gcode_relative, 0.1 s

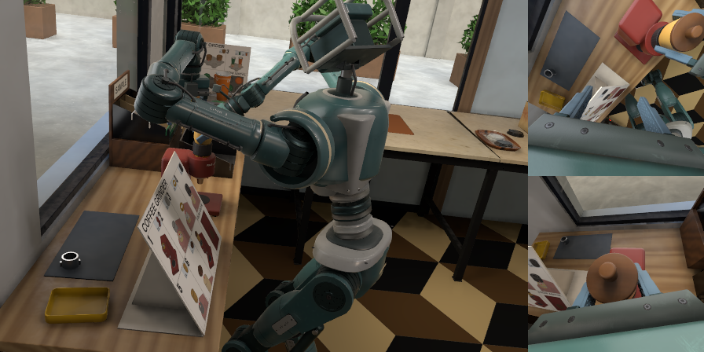R 472 -20 250, 54 54 -65, 71 -71 0, 57. L 419 127 349, 0 -1 -100, -58 -81 0, 80. Base. Camera -373 1207 794, 40 -82 -41, -87 -48 11

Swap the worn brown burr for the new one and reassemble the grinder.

T1 G91 G1 X0.0 Y0.0 Z4.0 A0.0 B0.0 C0.0 S41.5
